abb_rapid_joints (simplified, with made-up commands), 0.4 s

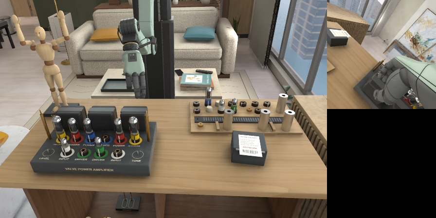R joints 5 9 119 9 -89 -12, 597 11 209, 4 1 -100, 98 18 4, 37, tips 20 28 149, 30 84 150, 8 84 150, -13 48 79. Torso joints 740. Base. Camera 1511 185 703, -84 -7 -53, -6 100 -4
MoveAbsJ [4.6,8.5,118.6,9.2,-89.0,-11.7], v10, fine, tool0;
g_MoveTo 37.0;
Set_thumb [19.7,27.8,148.6];
Set_index [30.4,84.1,150.3];
Set_middle [7.8,83.7,150.3];
Set_ring [-13.3,48.0,79.3];
Set_torso [740.5];
Set_base [0.0,0.0,0.0];

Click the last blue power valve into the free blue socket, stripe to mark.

MoveAbsJ [-13.0,-0.1,126.7,-8.2,-88.7,13.3], v300, fine, tool0;
g_MoveTo 37.2;
Set_thumb [19.9,28.3,149.3];
Set_index [30.3,84.2,150.3];
Set_middle [7.7,83.8,150.2];
Set_ring [-13.3,48.0,79.4];
